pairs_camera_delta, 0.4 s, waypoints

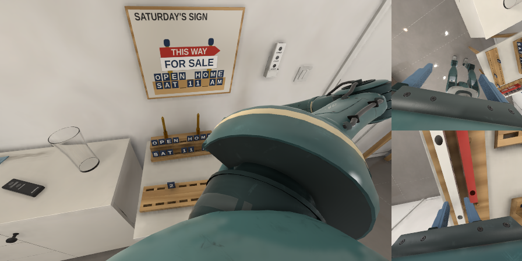R 337 86 735, 1 77 64, -98 13 -14, 35. L -387 105 42, 0 77 64, 53 -55 65, 110. Base. Head -58 40. Camera 649, 0 -77 -64

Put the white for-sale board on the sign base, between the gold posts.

R: position x=+7 y=+39 z=+25 rotation rx=+0.0 ry=-0.4 rz=-0.4 | base forward=+0 left=+0 turn_left=+0.0 | head pan=+0.1 tilt=+0.0
